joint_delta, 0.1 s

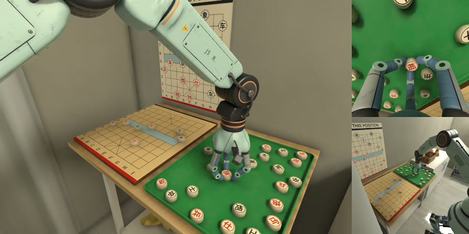R joints 29 42 82 7 47 -120, 483 -286 21, 0 0 -100, 7 100 0, 28, tips 0 -19 147, 21 12 147, -20 12 147. Torso joints 189. Base. Camera 36 -404 413, 76 49 -43, 52 -85 -4

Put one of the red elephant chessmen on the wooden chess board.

R500500500500500500483t500504500i497498500m503499500
